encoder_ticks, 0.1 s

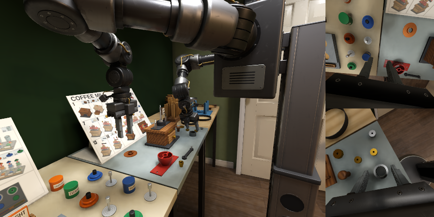R joints 89 -6 -133 108 -73 -1 117, 369 -163 903, -3 -45 -89, -100 7 0, 62. L joints 104 54 -117 127 -73 -2 -16, 409 350 1031, 0 0 -100, 6 -100 0, 39. Torso joints 854. Base. Camera -33 698 1227, 58 -79 -19, -81 -59 -4
3066,1974,532,3281,1219,2035,3383,62,3235,2665,722,3491,1217,2024,1866,39,854,0,0,2048

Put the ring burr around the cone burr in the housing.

3039,1971,517,3251,1226,2019,3368,62,3234,2664,722,3491,1217,2024,1865,39,854,0,0,2048
